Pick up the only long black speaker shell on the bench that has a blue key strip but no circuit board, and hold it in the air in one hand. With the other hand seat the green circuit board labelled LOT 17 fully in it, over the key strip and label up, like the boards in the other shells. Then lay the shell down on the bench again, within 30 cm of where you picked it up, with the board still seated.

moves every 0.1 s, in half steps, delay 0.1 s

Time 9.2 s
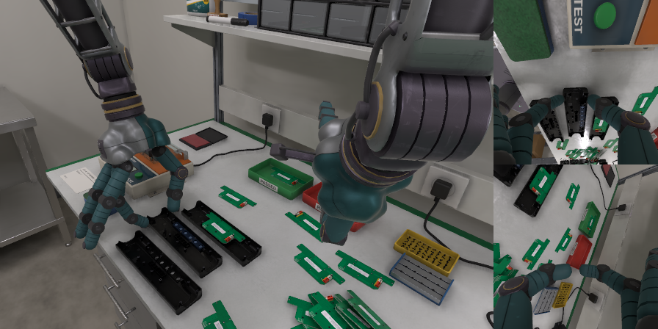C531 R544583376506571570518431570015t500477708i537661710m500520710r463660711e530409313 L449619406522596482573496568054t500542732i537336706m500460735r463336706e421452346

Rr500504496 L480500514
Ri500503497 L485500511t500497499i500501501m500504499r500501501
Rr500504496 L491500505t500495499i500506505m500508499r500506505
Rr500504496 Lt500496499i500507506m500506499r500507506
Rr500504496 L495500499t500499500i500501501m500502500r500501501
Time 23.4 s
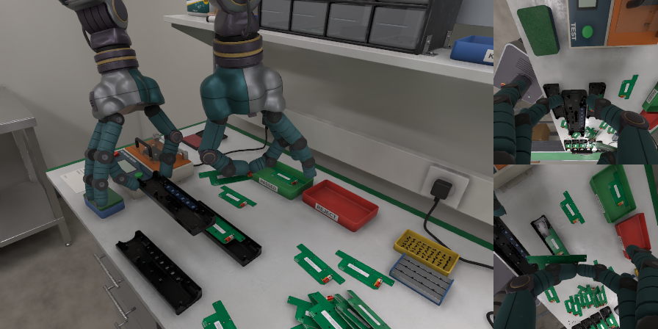C531 R504586396510599506597489523000t500488708i537625731m500514711r463625732e427421349 L447597410522594475575500567053t500539731i537376732m500457734r463375732e395438355

R464496486497538506500e493504500
R465494488498538508500e487508501
R464498486498536508500e498502501
R465496488498536508500e504498500
R466496485497538506500e496504500
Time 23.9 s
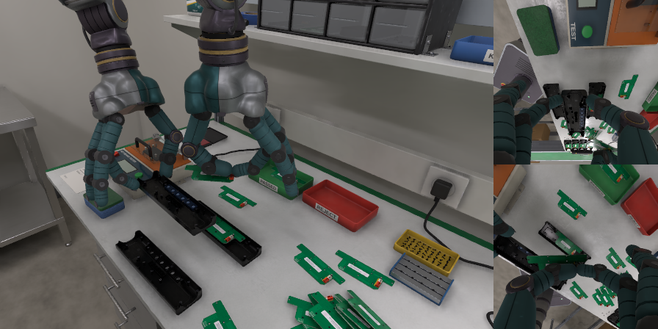C531 R495586393505600502599495489000t500488708i537625731m500514711r463625732e424420347 L447597410522594475575500567053t500539731i537376732m500457734r463375732e395438355

R463496485497538506500
R464496486497536506500e504496500
R461498486498536508500e512492500
R463498485498538508500
R454502481498538508500
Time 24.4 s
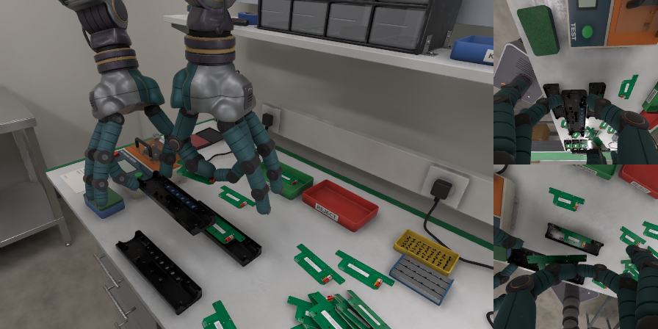C531 R486586389499600498590500456000t500488708i537625731m500514711r463625732e423417346 L447597410522594475575500567053t500539731i537376732m500457734r463375732e395438355

R447506480498536508500e490504499
R441510479498534508500e505494497
R443512478497530506500e505492497
R455508482499522505500e499500498
R469504486498514504500e494506501
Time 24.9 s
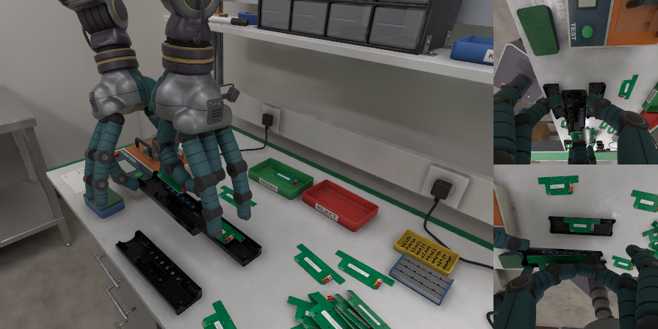C531 R473589384493600497571503430000t500488708i537625731m500514711r463625732e422415344 L447597410522594475575500567053t500539731i537376732m500457734r463375732e395438355

R482500492499506503500e498508504
hold
hold
hold
hold
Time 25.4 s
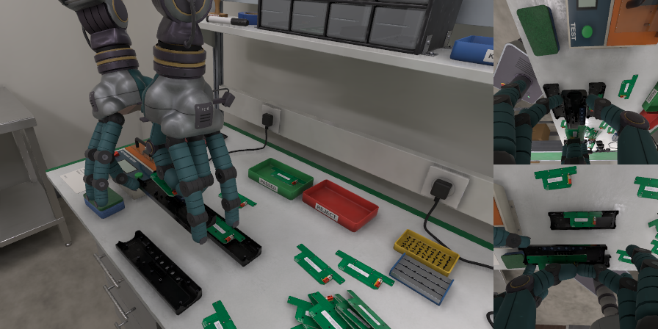C531 R470590383492600497568504427000t500488708i537625731m500514711r463625732e421415343 L447597410522594475575500567053t500539731i537376732m500457734r463375732e395438355

hold
Re510502506
Re525494504
Re537488504
R501498497e539488503
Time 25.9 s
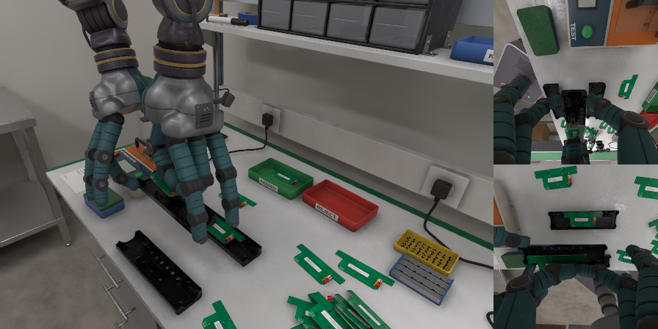C531 R470590383491600497568504427000t500488708i537625731m500514711r463625732e423414343 L447597410522594475575500567053t500539731i537376732m500457734r463375732e395438355

R501504497496500498500e517506509
R502514499492498495500e484532516
R501522502490498492500e466550520
R500528500490498492500e473548521
R500526500494498494500e494534517
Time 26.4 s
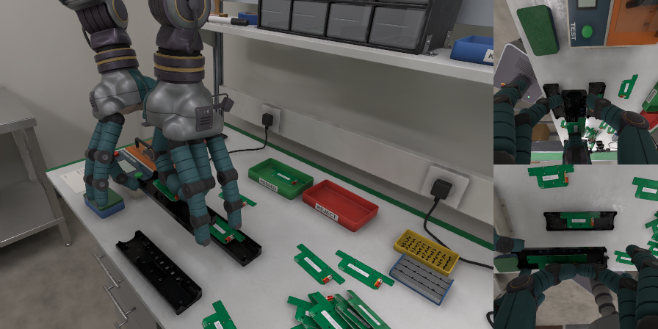C531 R470594383495600492569498428000t500488708i537625731m500514711r463625732e425416345 L447597410522594475575500567053t500539731i537376732m500457734r463375732e395438355

R502520499e511518515
R501512497e515512510
R498508497e510510508
R496502498502500499500e503508505
hold
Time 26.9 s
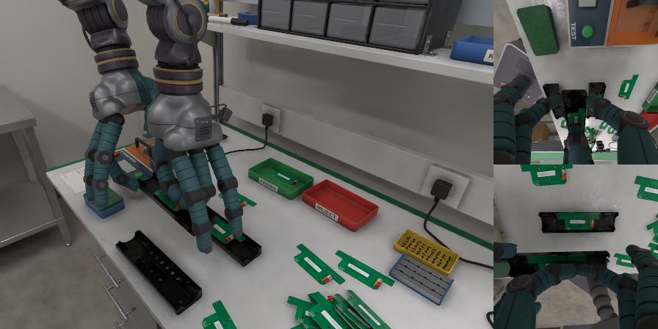C531 R471599383497599490570495429000t500488708i537625731m500514711r463625732e425420348 L447597410522594475574500567053t500539731i537376732m500457734r463375732e395438355

R499496498
hold
hold
R500496500
R501498502
hold
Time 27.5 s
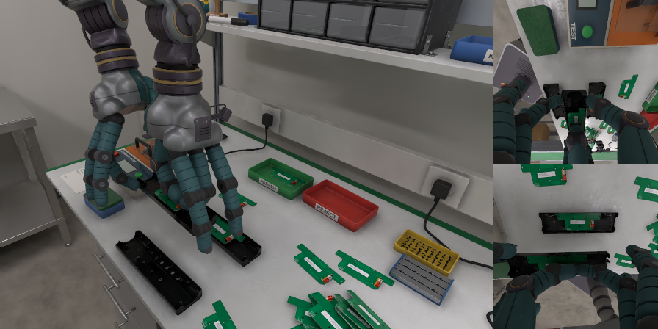C531 R471599384497599490570495428000t500488708i537625731m500514711r463625732e426420348 L447597410522594475575500567053t500539731i537376732m500457734r463375732e395438355

hold
R499500498
R499502498
R499502498
hold
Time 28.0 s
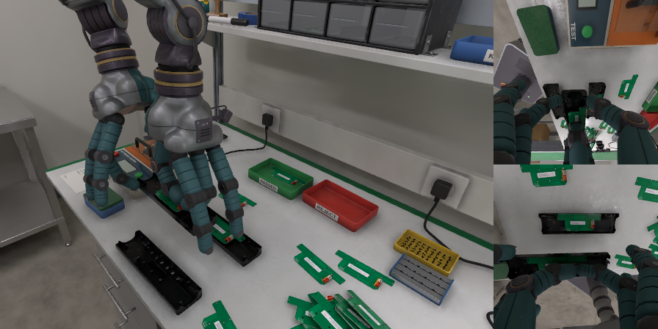C531 R471600384497599490570495429000t500488708i537625731m500514711r463625732e426421348 L447597410522594475574500567053t500539731i537376732m500457734r463375732e395438355

hold
R497496499
R497498499499500498500
R497500499
R496500498
hold
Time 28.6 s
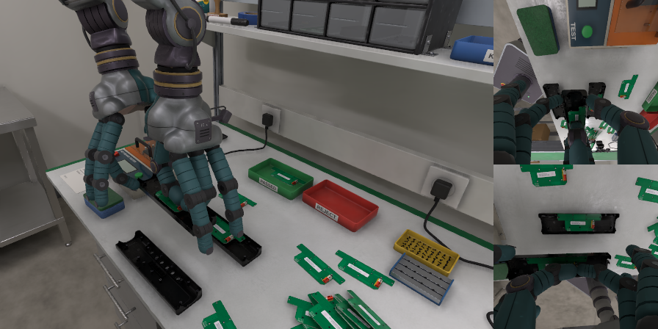C531 R471600384498599490570494429000t500488708i537625731m500514711r463625732e425422349 L447597410522594475574500567053t500539731i537376732m500457734r463375732e395438355

hold
R499496498
hold
Rt500512491i500499501m500481489
Rt500504497i500500501m500493497
Rt500499500i500500499m500501500
Rt500498500i500500499
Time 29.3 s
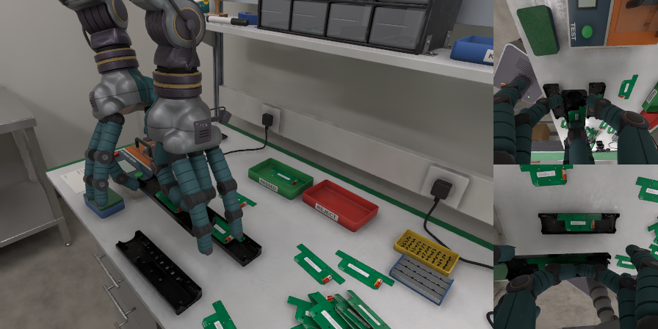C531 R471601384498599490570494429000t500488708i537625732m500514711r463625732e425422349 L447597410522594475575500567053t500539731i537376732m500457734r463375732e395438355

Rt500498500m500503500
Rt500492500i500516492m500506500r500518491
Rt500492500i500528485m500505499r500522488
Ri500525485m500503499r500522487
Ri500518488r500520486
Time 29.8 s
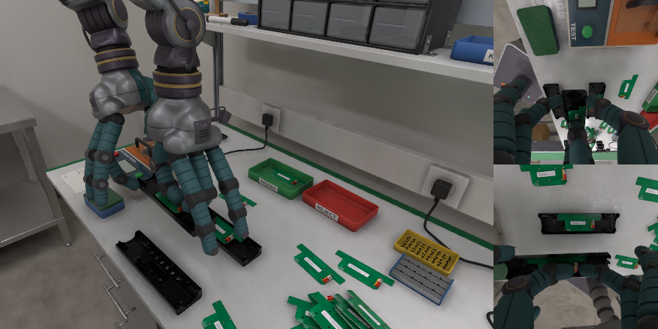C531 R471601384498599490570494429011t500480708i537645721m500519711r463643723e425422349 L447597410522594475575500567053t500539731i537376732m500457734r463375732e395438355

Ri500514490r500516488
Ri500510492r500512491
R499488498i500506495r500506495
R499478498r500503497
R499460498
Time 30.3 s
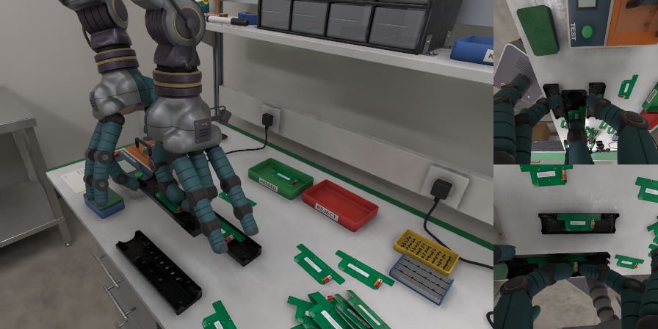C531 R471600384498599490570494429013t500479708i537663707m500520710r463663708e425422348 L447597410522594475575500567053t500539731i537376732m500457734r463375732e395438355

R498450497
R496450498
R496462498
R499478498497500499500
hold
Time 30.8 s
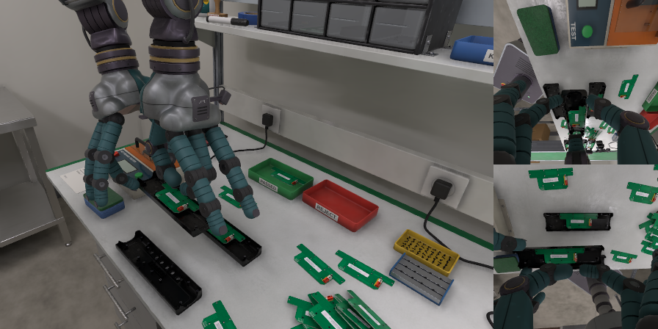C531 R471589384498600490570494429013t500479708i537664707m500520710r463664707e423414344 L447597410522594475575500567053t500539731i537376732m500457734r463375732e395438355

hold
hold
R510482482 L499508498
R522466466 L500520496501500502500
R534460447 L500532496502500503500
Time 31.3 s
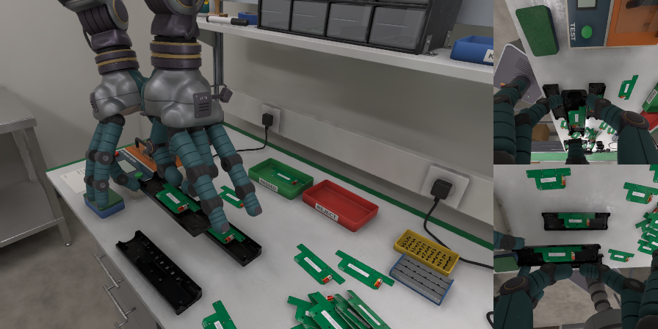C531 R472588382499599489570493429013t500479708i537664707m500520710r463664707e423414343 L447598410522594475575500567053t500539731i537376732m500457734r463375732e395439355

R540464435 L501534495504500502500
R544474421e534468487 L500536496505500501500
R546482413e538472489 L500538496505500501500
R547486410e542474489 L500538496505500504500
R547484410e547474489 L501536497505500504500
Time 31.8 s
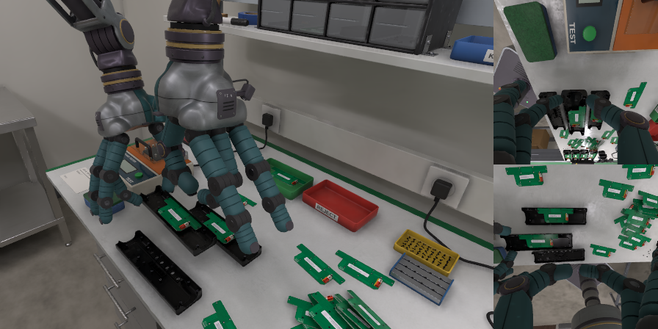C531 R485581362498600491570495429013t500479708i537664707m500520710r463664707e436399337 L447610409518596478575501566053t500539731i537376732m500457734r463375732e399446356

R546484413e547476489 L501534497
R542486417e543482491 L499530498505500501500
R531490438e527492495 L496522498
R518492459e510500501 L498514497503500501500t500482495m500531491
R508494482e493510509 L495510499502498499500t500494499m500511498
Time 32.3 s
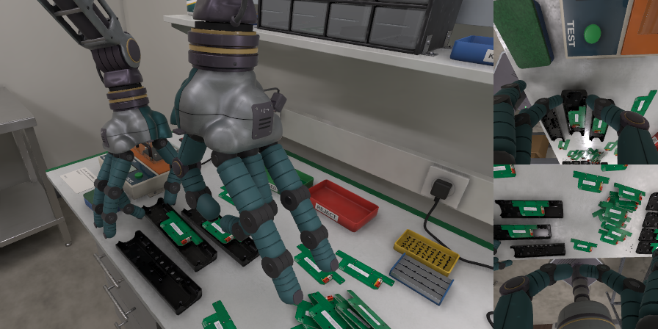C531 R494578345498600491570495429013t500479708i537664707m500520710r463664707e448392332 L448617409516597480575501566053t500539731i537376732m500457734r463375732e402451356

Re485514511 L494510497501498497500t500499500m500501500
L492510495501498495500t500499500m500501500
L495510496501498495500
L494508497501498495500
L495508496500498496500t500498499
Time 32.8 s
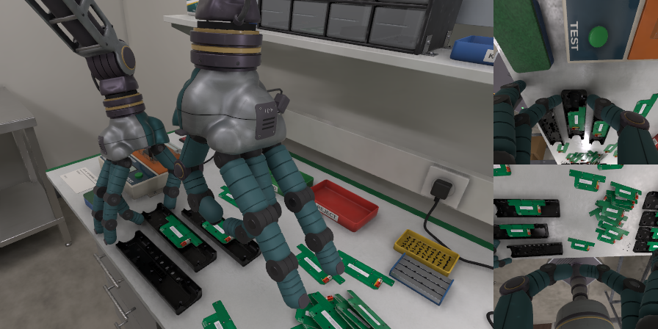C531 R495578344498599489570493429013t500479708i537664707m500520710r463664707e448393332 L447620409519596481574498567057t500540732i537376732m500455735r463375732e400452357

L494510494m500504499
hold
R498496497 Lt500497499m500505499
R498496497 Lt500498500i500461476m500504499r500462476
Lt500495499i500468481m500509498r500468481
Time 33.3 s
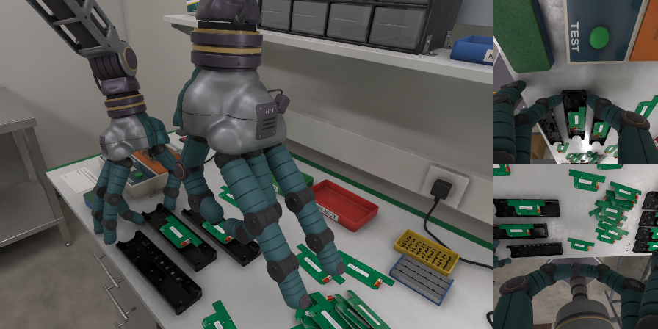C531 R495578344498599489570493429013t500479708i537664707m500520710r463664707e447393332 L447621409518596480574500568057t500540731i537374731m500455734r463374731e400453357

Lt500492498i500488493m500513497r500488493
Lt500496499i500511507m500506499r500511507
Lt500499500i500516511m500499501r500517511
Lt500501500i500511507m500498501
Lt500502500m500497501
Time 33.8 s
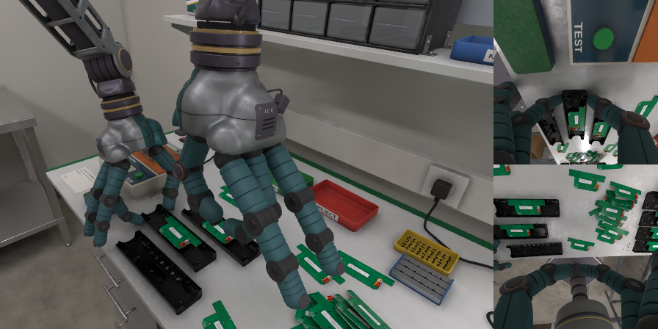C531 R495578344498599489570493429013t500479708i537664707m500520710r463664707e447393332 L446621409520596481573498568057t500541732i537359724m500456734r463360724e398453358

Lt500502500m500496501
Lt500503500m500495501
Lt500510500i500492495m500490501r500489493
Li500481487m500488501r500482488
Li500476483m500487501r500480486
Li500484487m500488502r500485489
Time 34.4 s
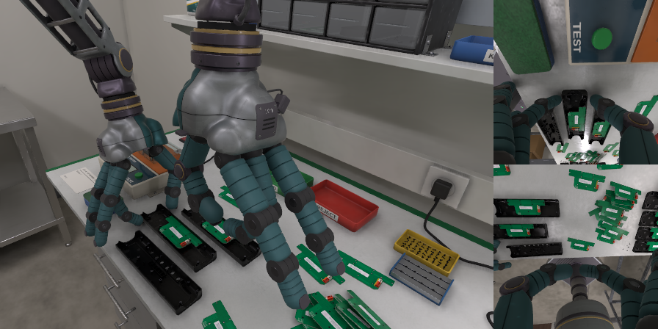C531 R495578344498599489570493429013t500479708i537664707m500520710r463664707e447393332 L446621409520596481573498568069t500550732i537354720m500453733r463353720e398453358

L496492498t500501500i500492493m500489502r500491492
L491478501m500490502r500495496
L489458504r500498498
L488442507i500499499m500505500r500494494
L487430510m500509499r500496496
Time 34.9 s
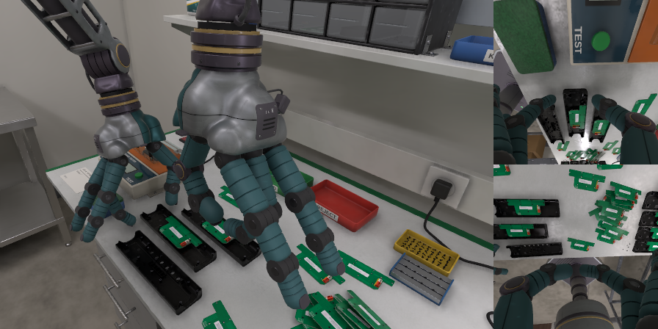C531 R495578344498599489570493429013t500479708i537664707m500520710r463664707e447393332 L445618409521596481573497568084t500552732i537337707m500440735r463339710e397449358

L485422511m500509499r500495496e483458494
L485416511t500508500m500497499r500494495
L484416509m500494500r500497497
L486428508
L490446506r500499499
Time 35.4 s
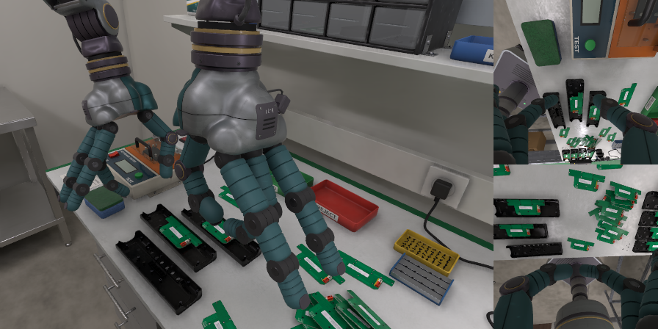C531 R495578344498599489570493429013t500479708i537664707m500520710r463664707e448393333 L442599412521596482573496568085t500557732i537336707m500444734r463336707e393435355

L492470502
hold
L497496499
hold
Lr500498498
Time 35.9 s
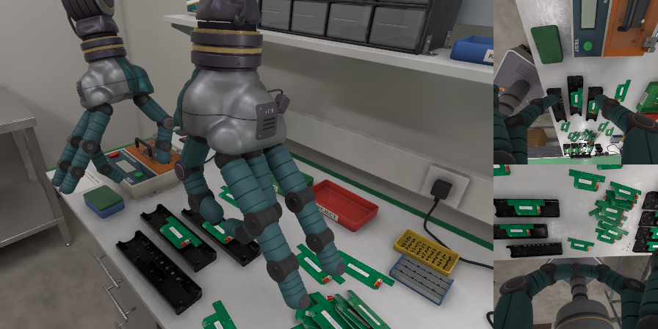C531 R495578344498599489570493429013t500479708i537664707m500520710r463664707e448393332 L441592413521596481573497568089t500560732i537336707m500442734r463337708e392431354

hold
hold
hold
hold
hold
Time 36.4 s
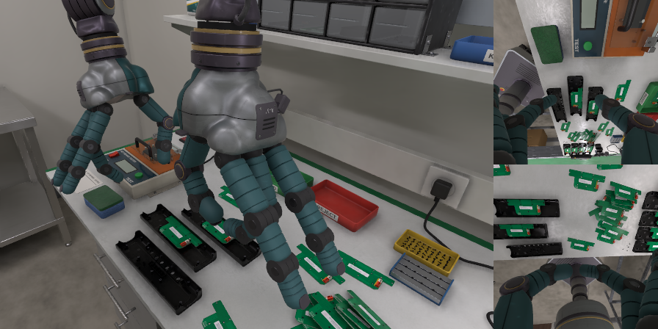C531 R495578344498599489570493429013t500479708i537664707m500520710r463664707e448393332 L441592414521596481573497568089t500560732i537336707m500442734r463338709e392431354

hold
hold
hold
hold
hold
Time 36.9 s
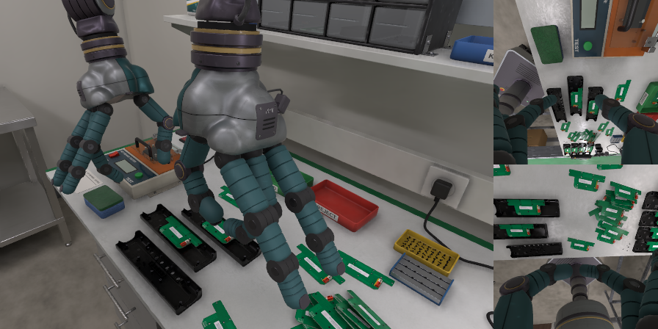C531 R495578344498599489570493429013t500479708i537664707m500520710r463664707e448393332 L441592414521596481573497568089t500560732i537336707m500442734r463338709e392431354

done
